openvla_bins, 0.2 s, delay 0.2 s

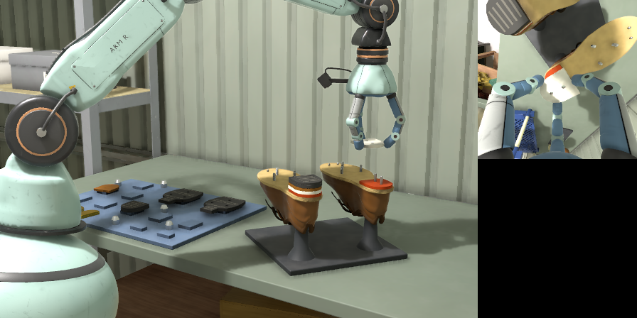R 254 -37 1371, 1 97 23, 69 -17 70, 51, tips 0 -33 147, 29 17 146, -30 17 146. Base. Camera 1295, -1 -97 -23

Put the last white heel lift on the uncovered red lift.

131 142 130 128 125 128 65 128 128 128 128 128 128 128 128 128 128 128 128
